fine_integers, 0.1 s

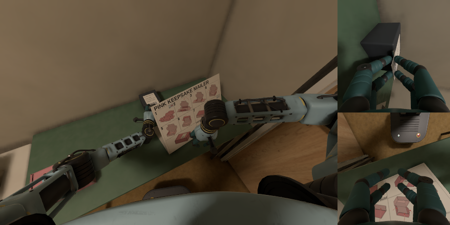R 322 -184 161, 0 0 -100, 0 100 0, 15, tips 19 -16 130, 19 16 131, -19 16 131, -19 -16 131. L 615 29 76, 97 -15 -21, 21 -3 98, 3, tips 19 8 131, 19 -11 131, -19 -9 131, -19 9 131. Base. Head -8 55. Camera 125 -11 703, 57 -8 -82, -14 -99 0
32212,-18361,16105,-28,-31406,1,1531,1904,-1574,13045,1857,1577,13119,-1857,1603,13100,-1857,-1561,13110,61479,2871,7620,14410,12396,9955,278,1878,784,13134,1857,-1114,13082,-1857,-907,13096,-1857,912,13093,0,0,0,-1370,9605

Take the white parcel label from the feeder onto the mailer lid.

32219,-18365,16101,-28,-31405,5,1525,1902,-1594,13052,1857,1566,13091,-1857,1637,13111,-1857,-1568,13080,61373,2904,7735,14412,12399,9952,0,1877,539,13115,1857,-715,13081,-1857,-466,13098,-1857,469,13093,-4,15,0,-1359,9604
